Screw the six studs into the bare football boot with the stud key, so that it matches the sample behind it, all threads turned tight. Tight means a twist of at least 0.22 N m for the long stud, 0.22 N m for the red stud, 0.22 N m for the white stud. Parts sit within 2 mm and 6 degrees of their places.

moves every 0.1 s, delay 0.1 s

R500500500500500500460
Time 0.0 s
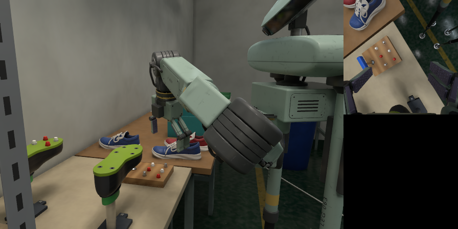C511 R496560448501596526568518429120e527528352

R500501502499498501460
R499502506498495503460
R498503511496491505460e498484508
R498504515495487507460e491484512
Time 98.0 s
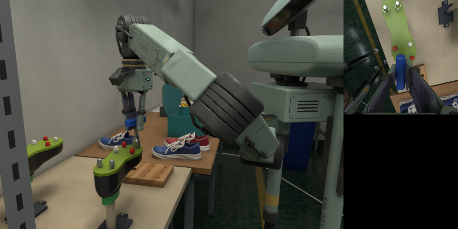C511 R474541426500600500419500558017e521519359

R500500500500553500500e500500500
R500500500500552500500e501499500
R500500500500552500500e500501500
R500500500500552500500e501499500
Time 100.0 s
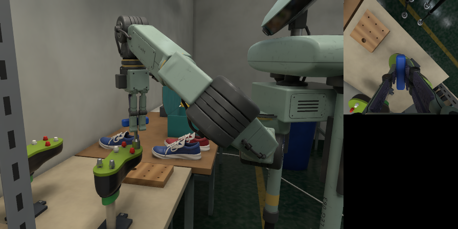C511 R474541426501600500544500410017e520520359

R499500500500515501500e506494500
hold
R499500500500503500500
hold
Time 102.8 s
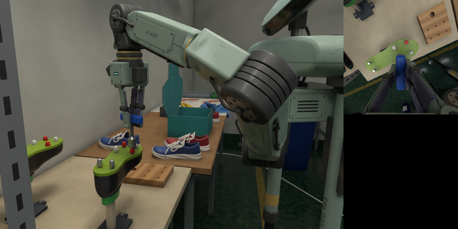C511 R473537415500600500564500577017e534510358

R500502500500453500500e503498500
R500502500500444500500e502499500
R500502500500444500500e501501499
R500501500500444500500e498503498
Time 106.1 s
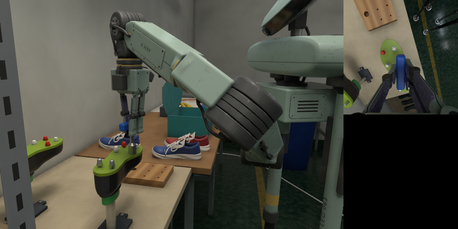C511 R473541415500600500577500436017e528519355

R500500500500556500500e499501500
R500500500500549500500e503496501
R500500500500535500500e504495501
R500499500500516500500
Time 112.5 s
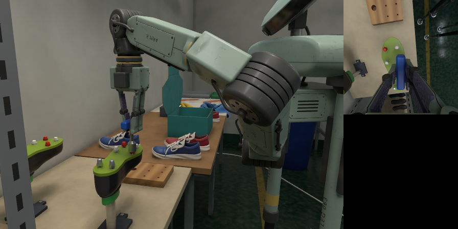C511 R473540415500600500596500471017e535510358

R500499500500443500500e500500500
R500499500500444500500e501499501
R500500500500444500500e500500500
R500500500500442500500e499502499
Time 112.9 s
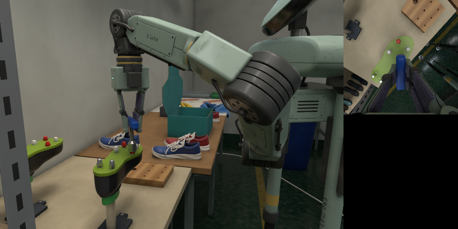C511 R473539415500600500586500550017e536510358

R500500500500442500500e499501499
R500500500500442500500e499501500
R500499500500444500500e502498501
R500500500500443500500e501500500
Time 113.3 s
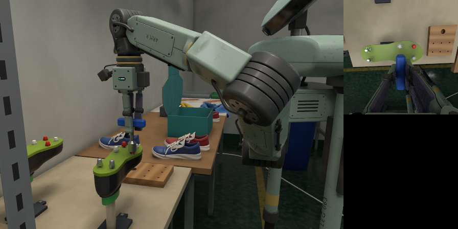C511 R473539415500600500520500598017e535510358

R500499500500442500500e500499500
R500500500500443500500e500500500
R500500500500444500500e499501500
R500500500500446500500e500500500
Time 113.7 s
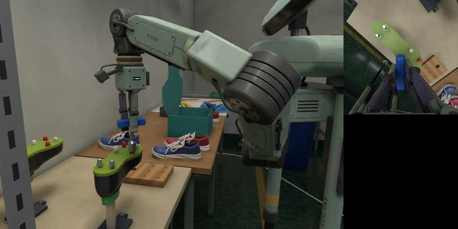C511 R473539415500600500441500580017e536510358

R500502500500465500500
R500505500e501501499
R500505500e499504498
R500502500500500500500
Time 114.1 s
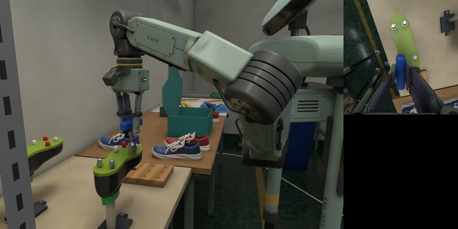C511 R473541415500600500413500550017e536510358

hold
hold
R500500500500522500500
R500500500500543500500
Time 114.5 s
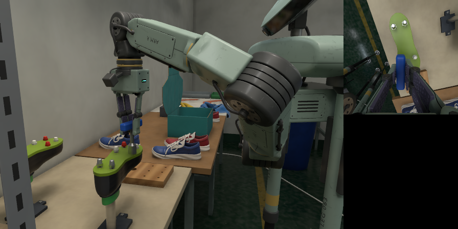C511 R473541415500600500415500552017e536510358

R500500500500553500500
R500500500500553500500e484519496
R500500500500552500500e494507499
R500500500500552500500e498502500
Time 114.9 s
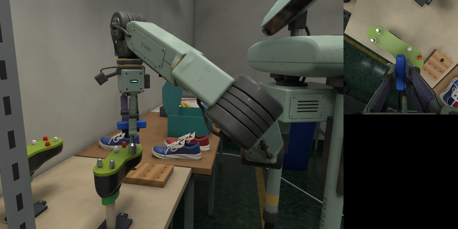C511 R473541415500600500475500597017e528519355

R500500500500552500500e499502499
R500500500500554500500e500500500
R500500500500553500500e501499500
R500500500500553500500e500500500
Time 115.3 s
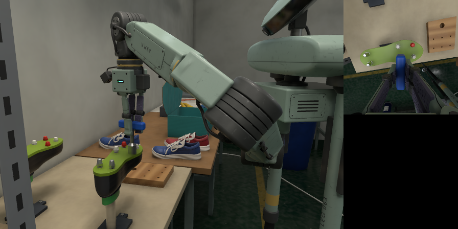C511 R473541415500600500550500587017e528520355

R500500500500553500500e499501500
R500500500500552500500e500499501
R500500500500553500500e503495501
R500501500500554500500e503496501
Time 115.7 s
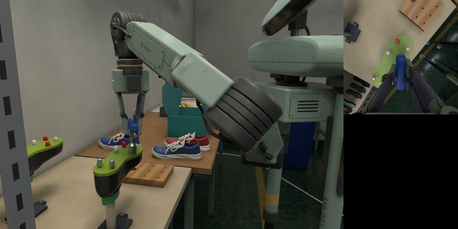C511 R473541415500600500596500526017e528520355

R500501500500553500500e500500500
R499500500500553500500e498502500
R500500500500553500500e500499501
R500500500500552500500e501498501
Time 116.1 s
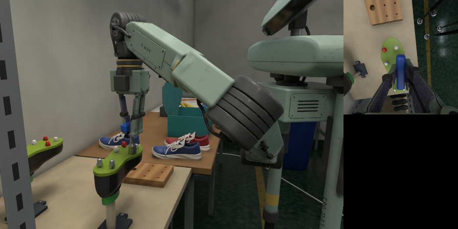C511 R473541415500600500587500451017e528519355

R500500500500554500500e499501500
R500500500500553500500e498502500
R500500500500553500500e500500500
R500500501500550500500e500499500
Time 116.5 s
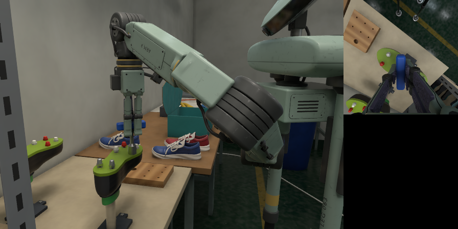C511 R473541415500600500528500404017e528520355

R500500501500539500500e502497500
R500500500500524500500
R500500500500511500500
hold
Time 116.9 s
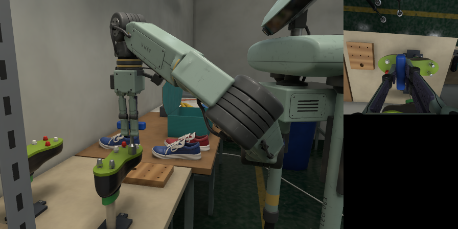C511 R473541415500600500479500402017e528519355

R500500500500501500500
hold
hold
R500497500500495500500
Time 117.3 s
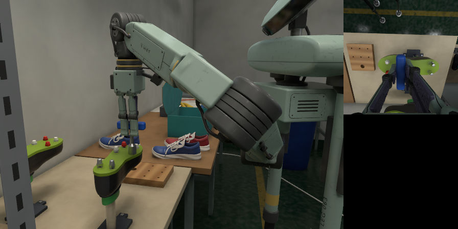C511 R473541415500600500478500403017e528520355

R500494500500487500500e508488503
R500495500500470501500e516480505
R500498500500455501500e522475506
R500499500501448500500e515483504
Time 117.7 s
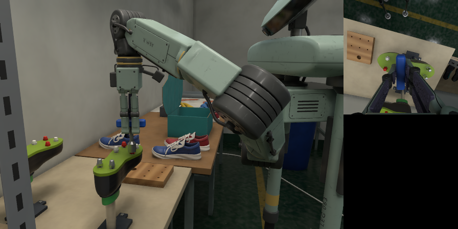C511 R473540415500600500509500400017e531515356

R500499500501446500500e506493502
R500500500500446500500e503497501
R500500500500445500500e500500500
R500500500500446500500e500501500
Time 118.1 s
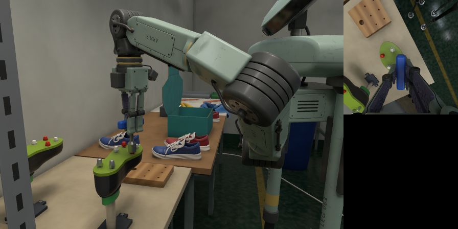C511 R473540415500600500578500437017e535510358

R500500500500446500500e500501500
R500499500500445500500e500499500
R500499500500446500500e498502499
R500500500500445500500e500500500
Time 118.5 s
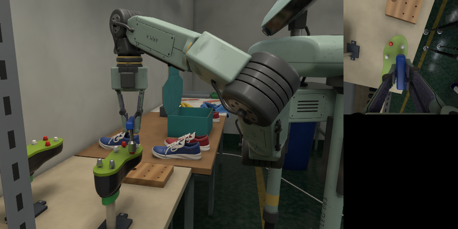C511 R473539415500600500599500512017e535510358

R500500500500445500500e503498501
R500499500500445500500e502498500
R500500500500446501500e498503499
R500500500500445500500e498502499
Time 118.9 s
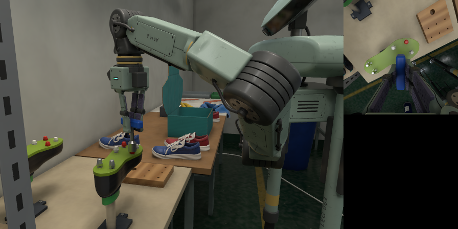C511 R473539415500600500560500580017e536510358

R500500500500446500500e502498501
R500499500500445500500e501498500
R500500500500446500500e500500500
R500500500500445500500e499501500
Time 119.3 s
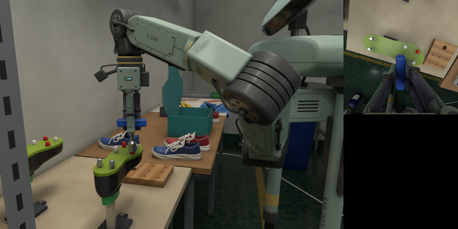C511 R473539415500600500485500599017e536510358

R500500500500445500500e501500500
R500499500500446500500e499502499
R500499500500445500500e500500500
R500500500500444500500e502498500
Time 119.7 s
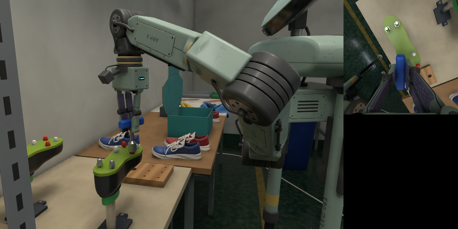C511 R473539415500600500418500557017e535510358

R500500500500446500500e502498500
R500500500500446500500e505494502
R500500500500448500500e505495502
R500502500500467500500
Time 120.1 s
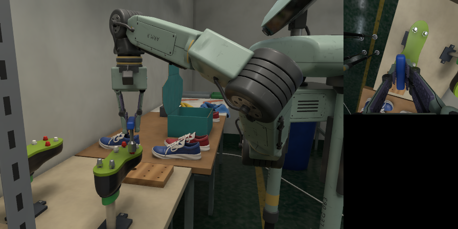C511 R473540415500600500402500481017e536509358

R500505500
R500504500500498500500
hold
hold
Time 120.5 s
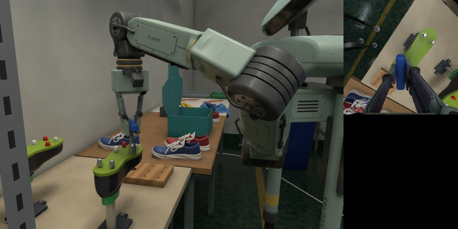C511 R473541415500600500407500462017e538508359

R500500500500522500500
R500500500500544500500e479527490
R500500500500554500500
R500501500500555500500e481523495
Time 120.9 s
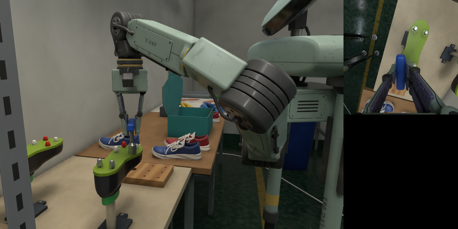C511 R473541415500600500400500501017e534513357

R500501500500555500500e490513497
R500500500500554500500e496505499
R500500500500555500500e500500500
R500500500500555500500e501499500
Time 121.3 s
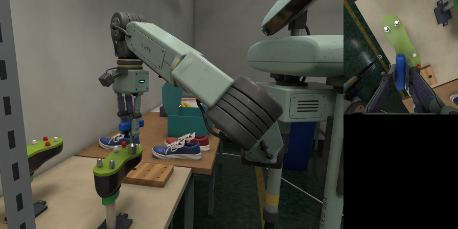C511 R473541415500600500433500574017e528520355

R500500500500553500500e499501500
R500500500500555500500e498503500
R500500500500554500500e500500500
R500500500500554500500e503496501
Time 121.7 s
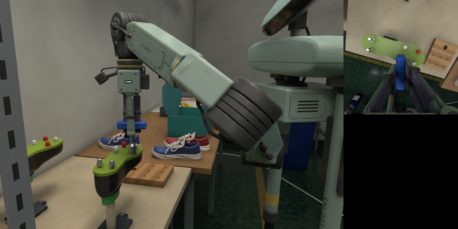C511 R473541415500600500506500600017e528520355

R500500500500554500500e503496501
R500500500500555500500e499501500
R500500500500554500500e497502500
R500500500500555500500e499500500
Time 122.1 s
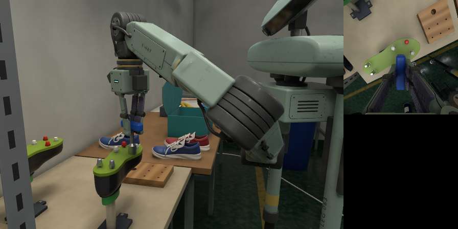C511 R473541415500600500575500566017e528519355

R500500500500555500500e500500500
R500500500500554500500e498501501
R500500500500554500500e498502500
R500500500500555500500e501499500
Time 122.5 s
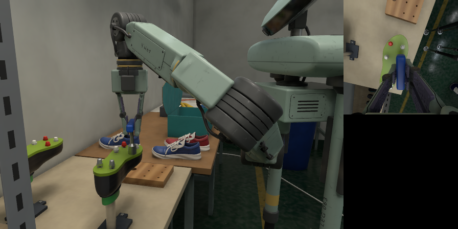C511 R473541415500600500600500492017e528520355

R500500500500555500500e503496501
R500500500500555500500e502497501
R500500500500554500500e499500500
R500500500500555500500e498502500
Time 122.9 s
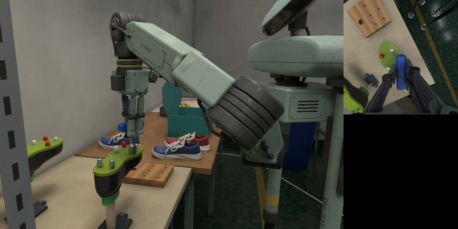C511 R473541415500600500563500423017e529519355

R500500501500554500500e499501500
R500500501500551500500e500500500
R500500500500539500500e502497500
R500500500500523500500
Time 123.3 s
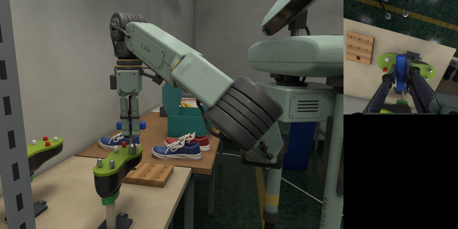C511 R473541415500600500492500400017e528520355

R500500500500511500500
hold
hold
R500497500500495500500
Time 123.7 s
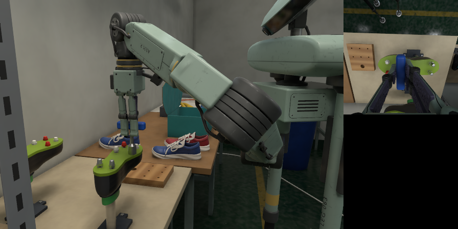C511 R473541415500600500478500403017e528520355

R500495500500487500500
R500495500500470500500e516480505
R500498500500455501500e524473507
R500499500500448501500e519479505
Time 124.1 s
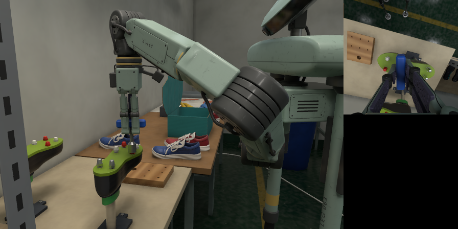C511 R473540415500600500508500400017e531516356

R500500500501445500500e507493501
R500500500501446500500e501499500
R500500500500445500500e502498501
R500499500500446500500e501499501
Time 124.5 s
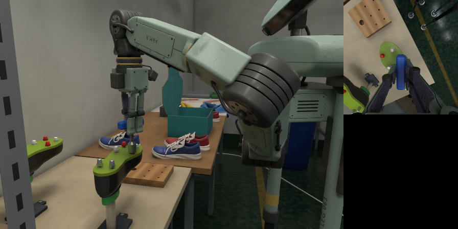C511 R473540415500600500577500436017e535511357

R500499500500445500500e498503499
R500500500500445500500e498502499
R500500500500445500500e502498500
R500500500500446500500e501499500
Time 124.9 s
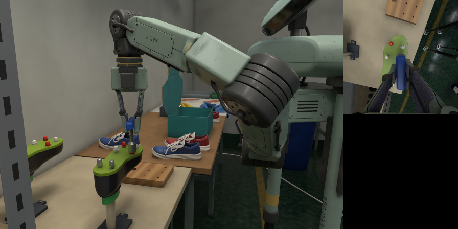C511 R473540415500600500599500512017e535511358

R500499500500446500500e500500500
R500500500500446500500e499501500
R500500500500445500500e501500500
R500500500500445500500e499502499
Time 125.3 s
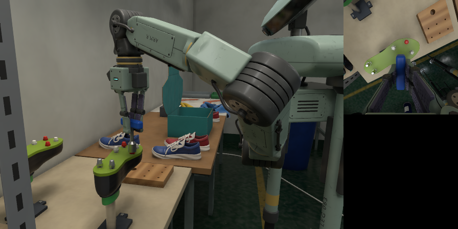C511 R473540415500600500560500580017e535510358

R500499500500446500500e500500500
R500499500500445500500e502498501
R500499500500444500500e501498501
R500500500500444500500e498502499
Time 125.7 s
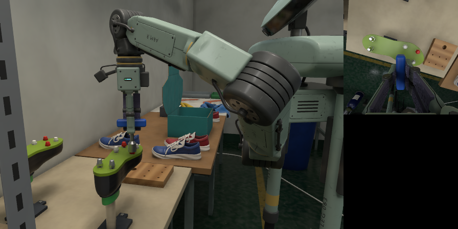C511 R473540415500600500485500599017e536510358

R500500500500445500500e498502499
R500500500500446500500e502498501
R500499500500446500500e501499500
R500500500500445500500e500500500
